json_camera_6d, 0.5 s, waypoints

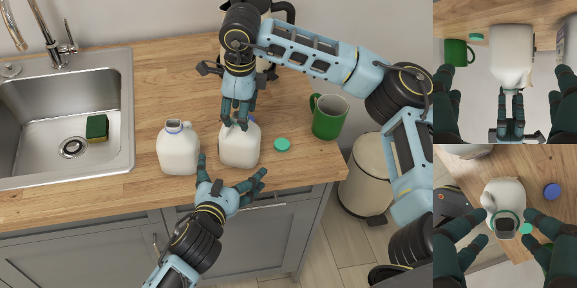R 52 -66 850, 5 62 78, 31 -76 58, 41, tips 19 -28 131, 19 29 132, -19 29 131, -19 -30 131. L 30 61 817, 29 -49 82, -95 -21 22, 112, tips 19 66 131, 19 -66 131, -19 -66 131, -19 66 131. Camera 782, -4 -62 -78
{"right": {"position": [0.052, -0.066, 0.850], "rotation": [-0.951, -0.214, 0.224, 0.307, -0.755, 0.579], "gripper": 0.041, "thumb": [0.019, -0.028, 0.131], "index": [0.019, 0.029, 0.132], "middle": [-0.019, 0.029, 0.131], "ring": [-0.019, -0.030, 0.131]}, "left": {"position": [0.030, 0.061, 0.817], "rotation": [-0.066, 0.843, 0.534, -0.953, -0.211, 0.216], "gripper": 0.112, "thumb": [0.019, 0.066, 0.131], "index": [0.019, -0.066, 0.131], "middle": [-0.019, -0.066, 0.131], "ring": [-0.019, 0.066, 0.131]}}

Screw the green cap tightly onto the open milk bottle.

{"right": {"position": [0.052, -0.062, 0.855], "rotation": [-0.951, -0.215, 0.223, 0.306, -0.755, 0.580], "gripper": 0.022, "thumb": [0.019, -0.019, 0.131], "index": [0.019, 0.018, 0.132], "middle": [-0.019, 0.019, 0.131], "ring": [-0.019, -0.019, 0.131]}, "left": {"position": [0.030, 0.061, 0.817], "rotation": [-0.066, 0.843, 0.534, -0.953, -0.211, 0.216], "gripper": 0.111, "thumb": [0.019, 0.066, 0.132], "index": [0.019, -0.066, 0.131], "middle": [-0.019, -0.066, 0.132], "ring": [-0.019, 0.066, 0.131]}}
